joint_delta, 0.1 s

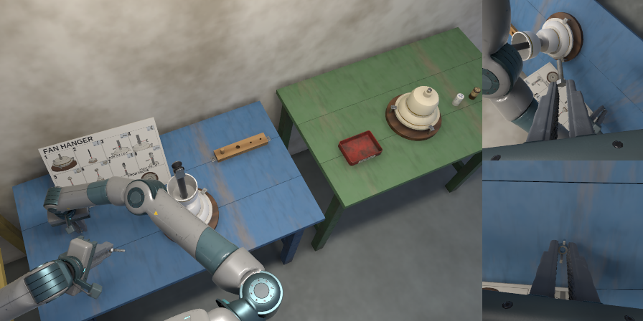R joints 90 -2 -125 47 -65 65 -109, 748 -6 73, 0 0 -100, 46 89 0, 13. L joints 89 21 -48 130 91 -97 133, 448 -24 472, 25 -52 -82, -35 74 -58, 12. Torso joints 688. Base. Camera -59 -17 1655, 34 -34 -88, -69 -73 2

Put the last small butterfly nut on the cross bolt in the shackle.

R545545531544515492507487 L500500500500500500501488 B500500500
